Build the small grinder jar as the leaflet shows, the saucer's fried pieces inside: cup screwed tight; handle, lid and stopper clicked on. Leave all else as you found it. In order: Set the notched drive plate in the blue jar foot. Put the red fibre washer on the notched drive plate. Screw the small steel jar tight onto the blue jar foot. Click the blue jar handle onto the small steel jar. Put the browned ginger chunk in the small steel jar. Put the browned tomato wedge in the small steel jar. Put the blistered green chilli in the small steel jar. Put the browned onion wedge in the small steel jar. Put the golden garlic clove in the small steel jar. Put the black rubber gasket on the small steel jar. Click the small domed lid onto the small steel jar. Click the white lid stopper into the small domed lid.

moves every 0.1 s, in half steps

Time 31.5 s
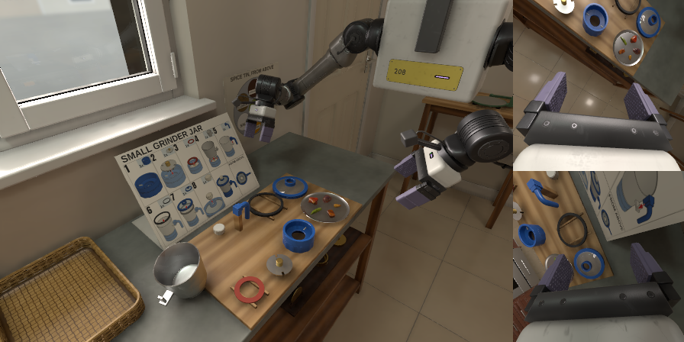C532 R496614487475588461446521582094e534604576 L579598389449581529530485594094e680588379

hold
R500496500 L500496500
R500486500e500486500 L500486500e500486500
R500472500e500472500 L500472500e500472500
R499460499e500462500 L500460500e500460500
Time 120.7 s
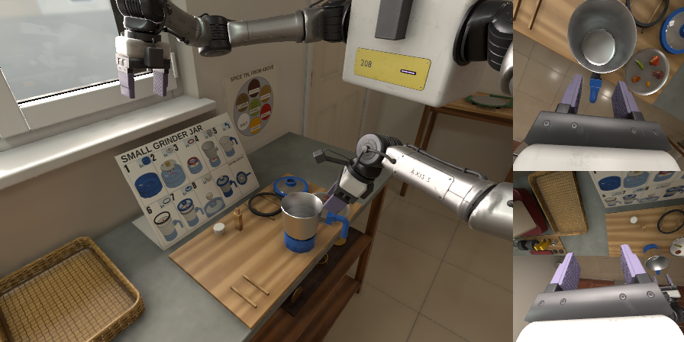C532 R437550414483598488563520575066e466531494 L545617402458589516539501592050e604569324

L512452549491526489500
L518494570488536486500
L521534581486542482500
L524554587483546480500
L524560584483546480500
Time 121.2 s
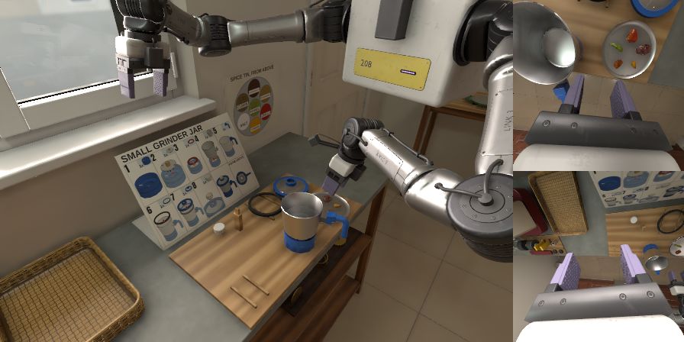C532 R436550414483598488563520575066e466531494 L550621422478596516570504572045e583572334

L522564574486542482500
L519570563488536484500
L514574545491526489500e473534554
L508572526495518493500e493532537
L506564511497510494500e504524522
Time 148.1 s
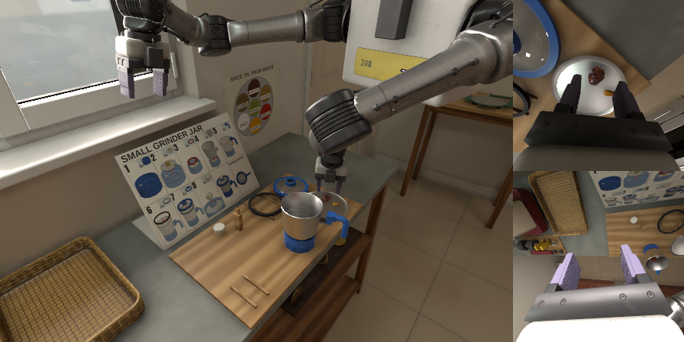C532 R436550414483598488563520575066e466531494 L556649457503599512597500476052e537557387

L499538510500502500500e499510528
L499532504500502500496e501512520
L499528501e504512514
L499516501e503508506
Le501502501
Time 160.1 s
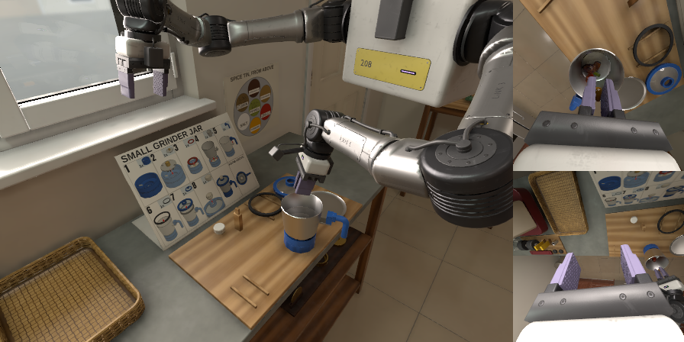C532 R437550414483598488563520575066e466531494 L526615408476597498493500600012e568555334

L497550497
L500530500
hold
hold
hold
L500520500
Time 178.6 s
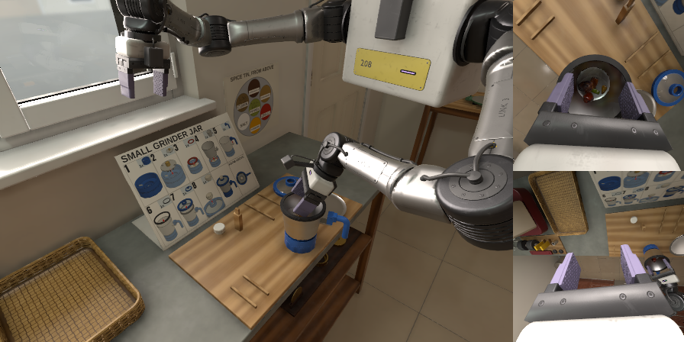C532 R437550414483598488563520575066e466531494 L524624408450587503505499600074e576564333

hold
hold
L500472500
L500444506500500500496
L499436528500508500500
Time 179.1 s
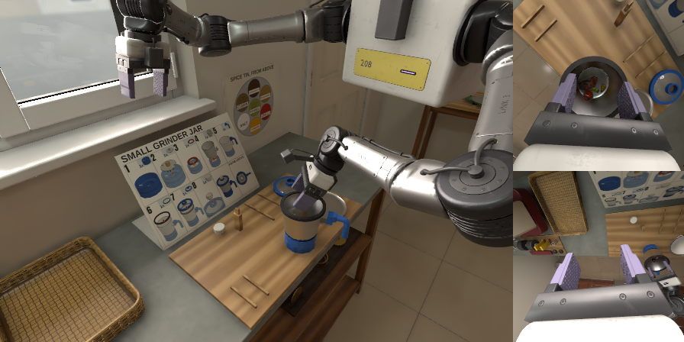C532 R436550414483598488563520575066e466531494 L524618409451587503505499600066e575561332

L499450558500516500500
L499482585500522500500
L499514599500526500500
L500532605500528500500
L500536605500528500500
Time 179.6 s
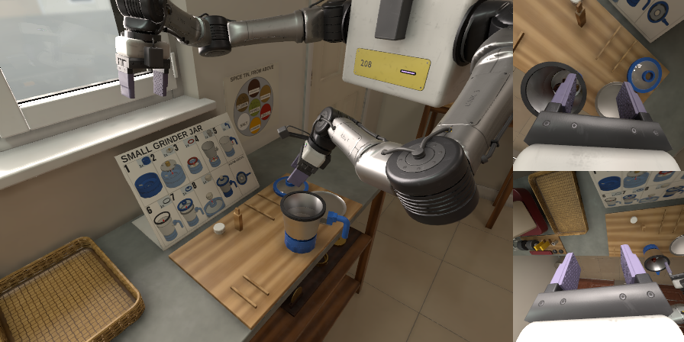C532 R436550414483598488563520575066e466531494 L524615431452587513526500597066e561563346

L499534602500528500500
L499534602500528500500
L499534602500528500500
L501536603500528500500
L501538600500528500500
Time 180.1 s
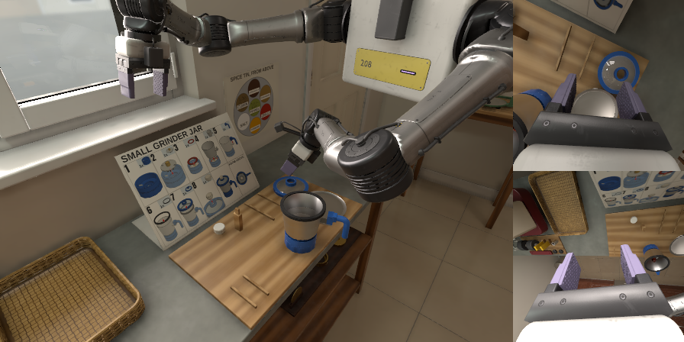C532 R436550414483598488563520575066e466531494 L524625459457587524550500587066e550569368

L501542595500526500500e483524579
L501552574500522500500
L503562551500518500500
L501562528501512499500
L501552511
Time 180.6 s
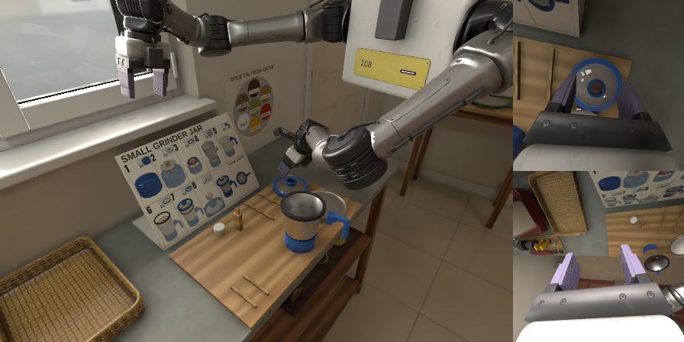C532 R436550414483598488563520575066e466531494 L524640477463587532565500576066e548576384

L500530500500502500500
hold
hold
hold
L504516498
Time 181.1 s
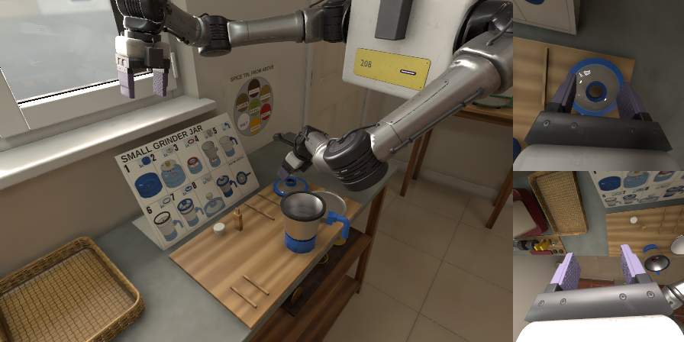C532 R436550414483598488563520575066e466531494 L524643477463587532566500575066e549577385

L504532498
L504536498
L501530499
L500518500
L500506500
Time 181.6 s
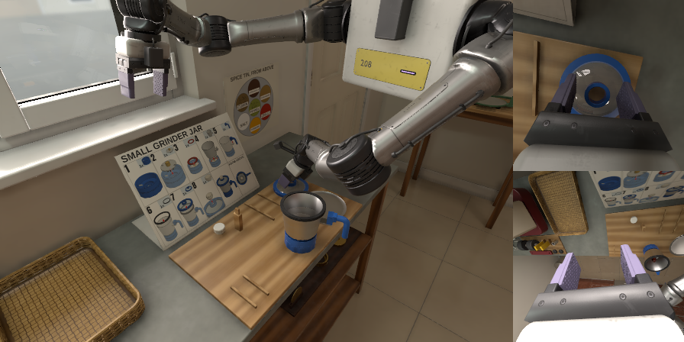C532 R436550414483598488563520575066e466531494 L524651477463587532566500575066e551581386

hold
L500500500500500500460
L500500500500500500460
L500500500500500500460
hold
L500500500500500500460
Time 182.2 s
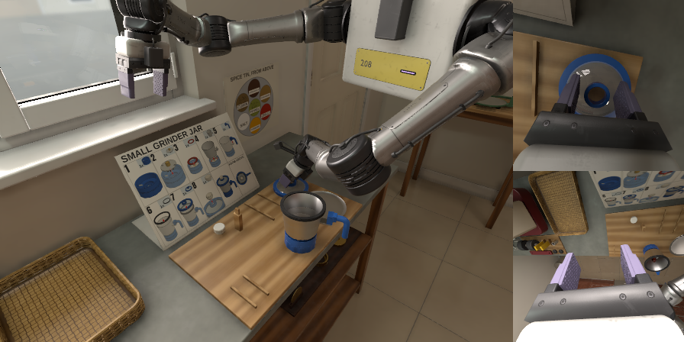C532 R436550414483598488563520575066e466531494 L524651477463587532566500575051e551581386

L500500500500500500460
L500500500500500500460
L500502500500500500460
hold
hold
L500474497
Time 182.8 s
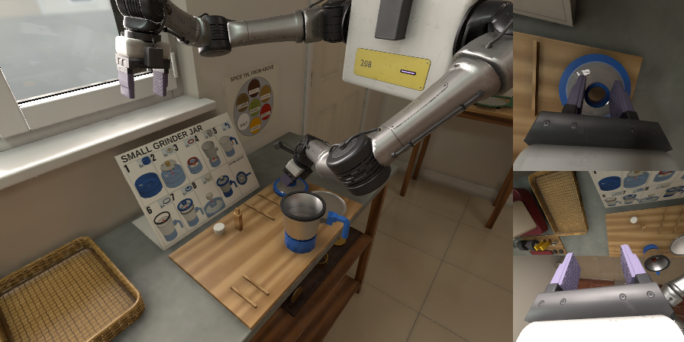C532 R436550414483598488563520575066e466531494 L524651477463587533566500575039e551581386

L500448494500498500500
L499432483500494500500
L500430467500490500500e494474459
L500428446500486500500
L499432426500480500500
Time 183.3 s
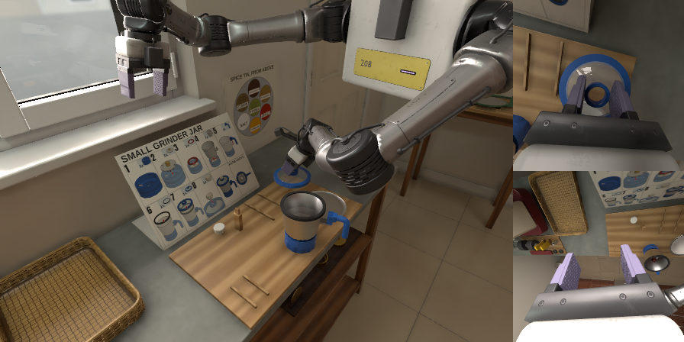C532 R437550414483598488563520575066e466531494 L525634470461587530560500580039e549574377

L499434415500476500500
L498436412500474500500
L498438412500474500500
L498440412500474500500
L498438409500476500500
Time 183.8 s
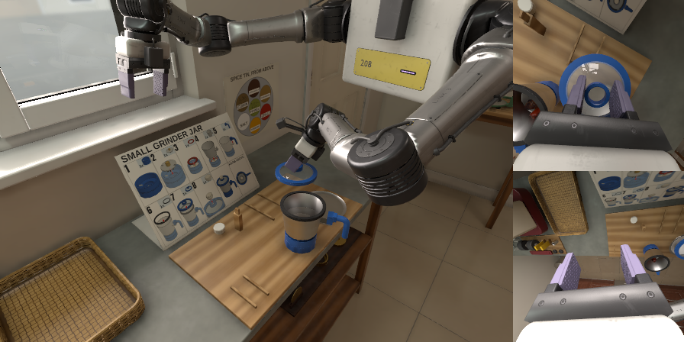C532 R436550414483598488563520575066e466531494 L524616446455587520540499592039e553564356

L498438409500476500500e533464430
L500438411500474500500
L500446414500474500500
L499476418500476500500
L499510432500478500500
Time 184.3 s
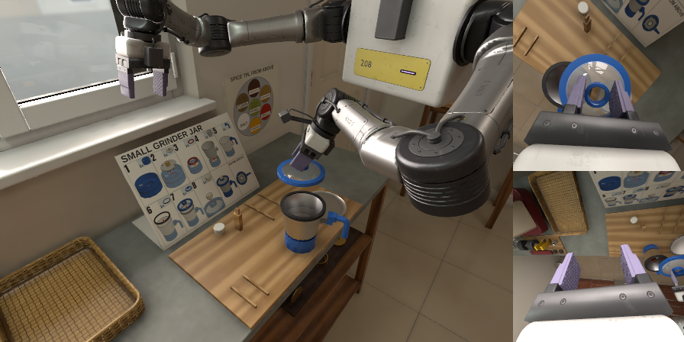C532 R436549414483598488563520575066e466531494 L524602423451587510518499598039e563555338

L499536459499484501500
L501544484
L500530497499498499500
hold
hold
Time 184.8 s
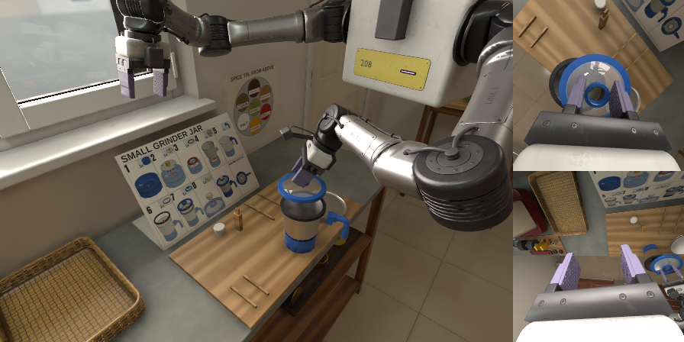C532 R436550414483598488563520575066e466531494 L524610417451587506511500599039e568558336

hold
L500508482
L501514463
L501514457
L500510467
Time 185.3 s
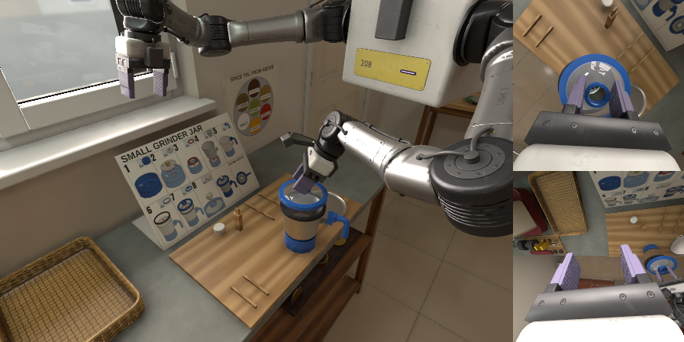C532 R437550414483598488563520575066e466531494 L524612411451587506511500599039e572557332

L499514480
L501518487
L501520496
L501518499
L500512500
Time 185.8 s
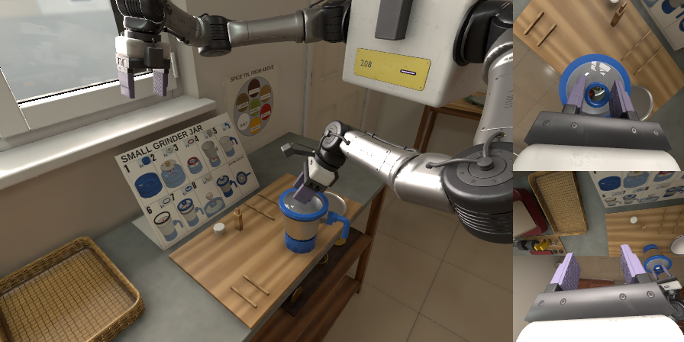C532 R436550414483598488563520575066e466531494 L524616408451587506511500599039e575559331

hold
hold
L500508500
L500514500
L500522500
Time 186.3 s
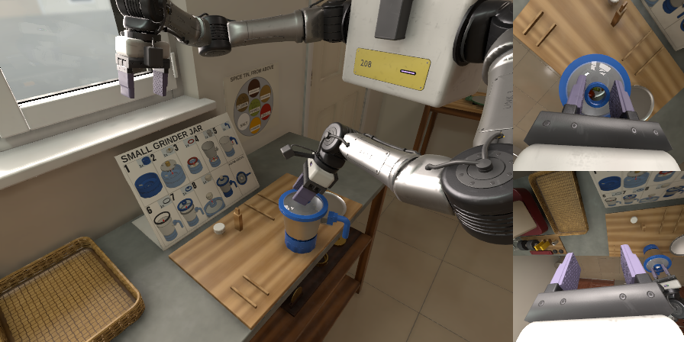C532 R436549414483598488563520575066e466531494 L524617408451587506511500599039e576559331

L500528500
L503528500
hold
L503522500
L503516500
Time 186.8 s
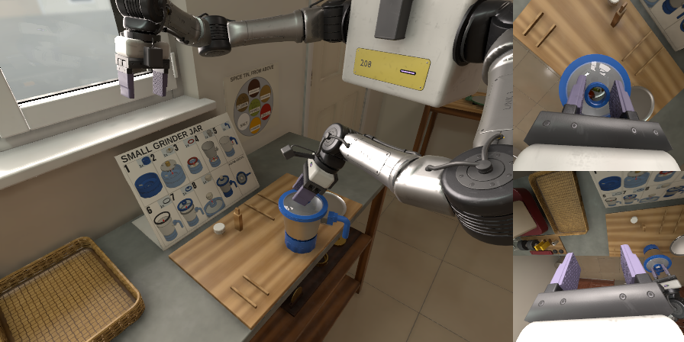C532 R436550414483598488563520575066e466531494 L524617408450586506511500599039e576560331

L503510500
L501506501
L501504501
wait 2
L503498500
L503492500
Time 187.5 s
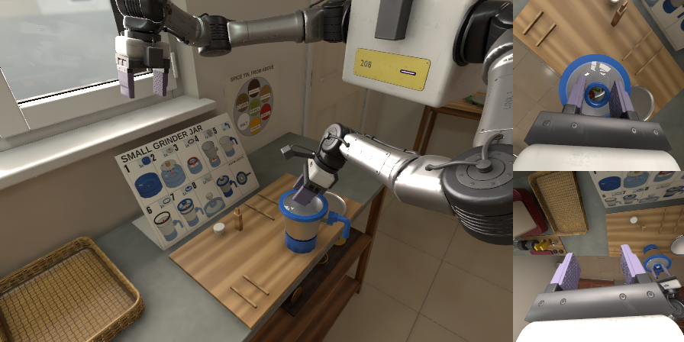C532 R436550414483598488563520575066e466531494 L525617408451587506511500599039e576559331

L500492500
L497492500
hold
hold
L500504500
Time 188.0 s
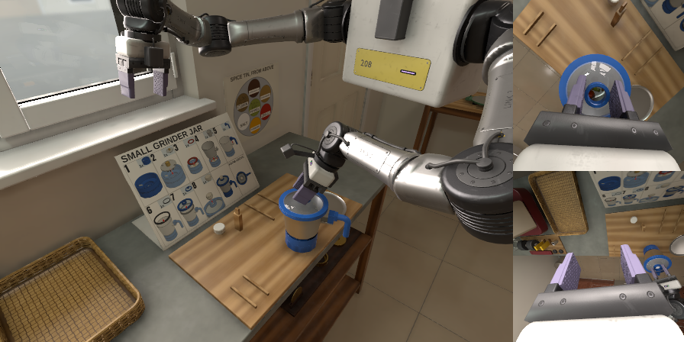C532 R437549414483598488563520575066e466531494 L524617408451587506511500599039e575559331

L500508500500500500521
L500506500
hold
hold
hold
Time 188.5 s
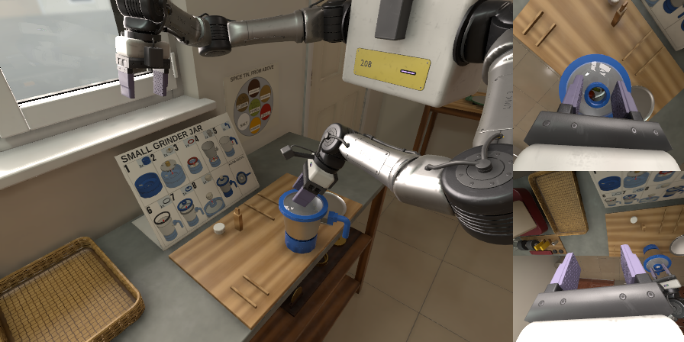C532 R436550414483598488563520575066e466531494 L524618408451587506511500599051e575559331

hold
hold
hold
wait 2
L497476500
L486456504500500497500
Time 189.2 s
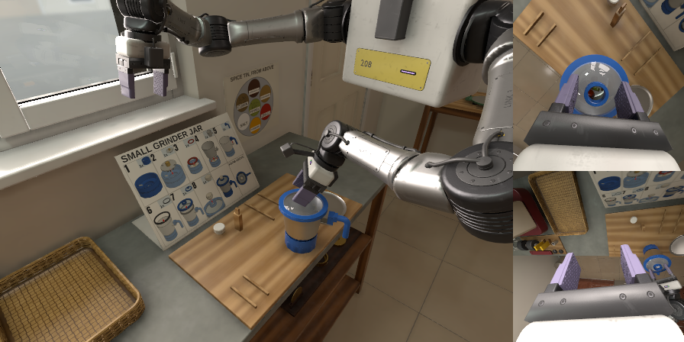C532 R437550414483598488563520575066e466531494 L524614408451587506511500599060e575558331

L452470508498504493500
L424500515498506487500
L409518520498506485500
L407528519496506483500
L409532517496508483500
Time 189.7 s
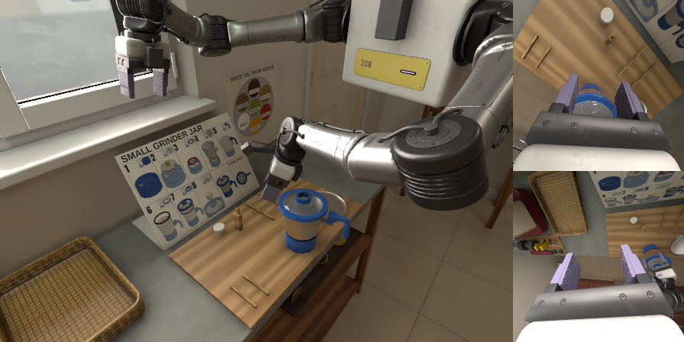C532 R436550414483598488563520575066e466531494 L503617412463593506516500599060e561552340

L410530519498508485500
L409530517498508485500
L409532517495506485500
L410536519495506485500
L415542520496508486500
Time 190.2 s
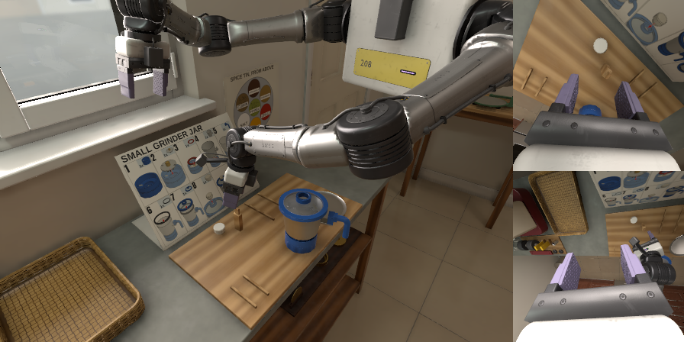C532 R436550414483598488563520575066e466531494 L478626417478597505523500597060e546553360

L427552515498506487500
L442562510498504490500
L465570506498504493500
L483572504498504496500
L494564500
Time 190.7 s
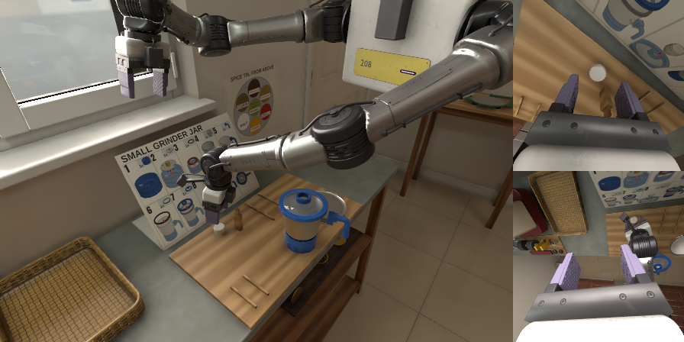C532 R436550414483598488563520575066e466531494 L467643420486599505527499596060e541563384

L499552499497500500500
L500530500
L500512500
hold
L501500499
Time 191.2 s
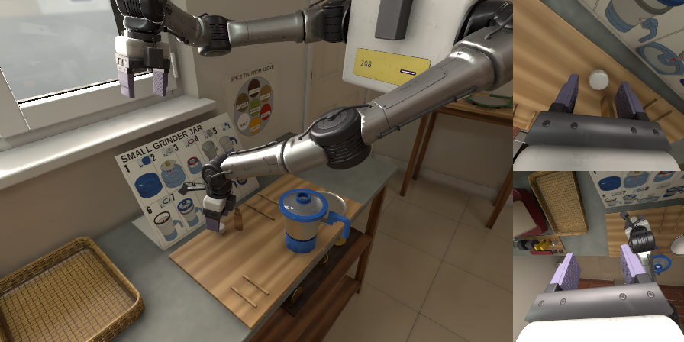C532 R436550414483598488563520575066e466531494 L466648420486599504527500596060e541567390

hold
hold
L500516503
L499532504
L500530506
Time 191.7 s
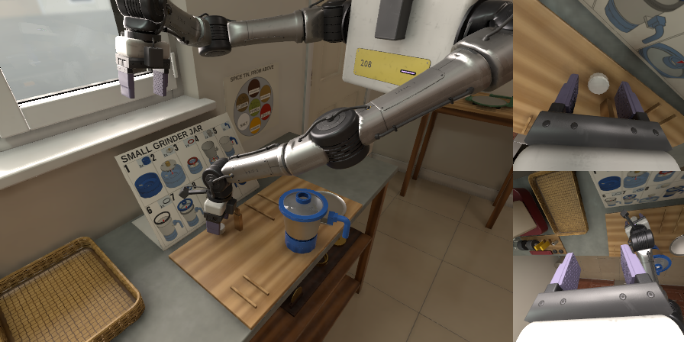C532 R437550414483598488563520575066e466531494 L466652420486599504527500596060e542569394

L500518503e494498530
L502514504500502500500e489484525
L500510503500500500500e485476519
L501508499e489480512
L500502494e496490504
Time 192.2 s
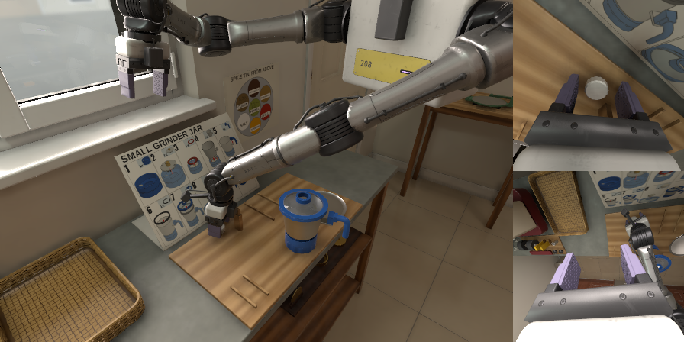C532 R436550414483598488563520575066e466531494 L467655420486599504527500596060e540566400

Le500496500
L501500499500500500460
L501500499500500500460
L500500500500500500460
hold
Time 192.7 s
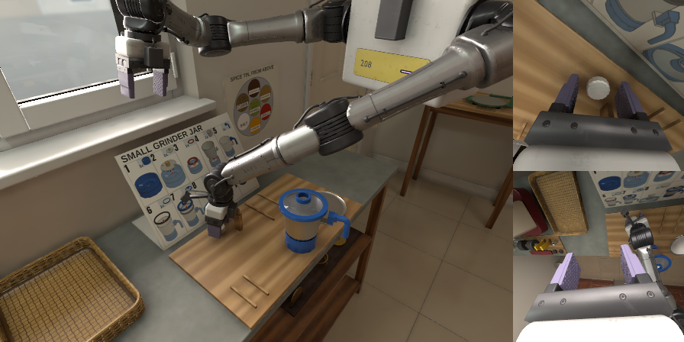C532 R436550414483598488563520575066e466531494 L467655420486599504527500596060e539565400

hold
hold
hold
L500500500500500500460
L500500500500500500460
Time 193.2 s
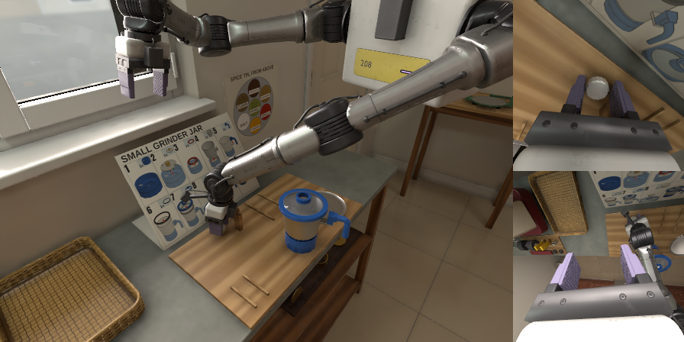C532 R436550414483598488563520575066e466531494 L467655420486599504527500596036e539565400

L500500500500500500460
hold
hold
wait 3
L499476499
L499448499e487462445
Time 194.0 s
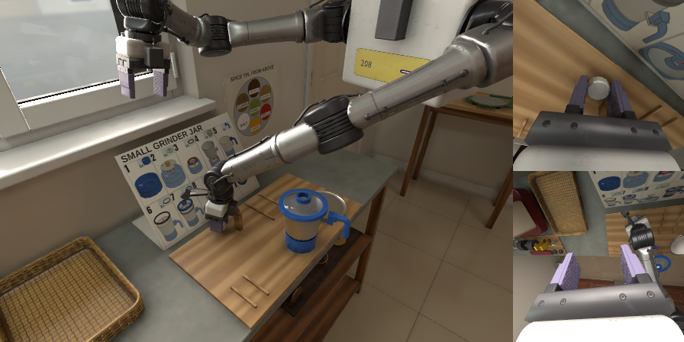C532 R437550414483598488563520575066e466531494 L467652421486599504527500596035e539563398

L500430494e489456428
L506426497e491456430
L515426498e491450432
L524428495501498499500
L543432488
